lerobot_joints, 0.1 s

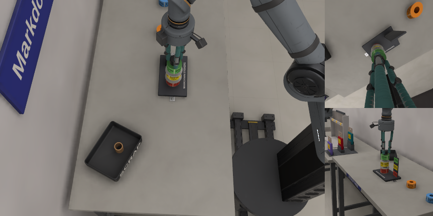R joints 2 29 43 100 -11 43 -52, 550 -209 979, 0 0 -100, 16 -99 0, 34. Torso joints 875. Camera 580 433 1902, 1 -44 -90, -100 -5 2
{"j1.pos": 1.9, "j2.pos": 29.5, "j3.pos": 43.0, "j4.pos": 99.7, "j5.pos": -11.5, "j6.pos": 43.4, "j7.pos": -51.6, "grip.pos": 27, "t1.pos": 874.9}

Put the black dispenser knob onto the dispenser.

{"j1.pos": -1.6, "j2.pos": 34.2, "j3.pos": 43.7, "j4.pos": 98.3, "j5.pos": -11.6, "j6.pos": 44.2, "j7.pos": -25.3, "grip.pos": 20, "t1.pos": 874.8}
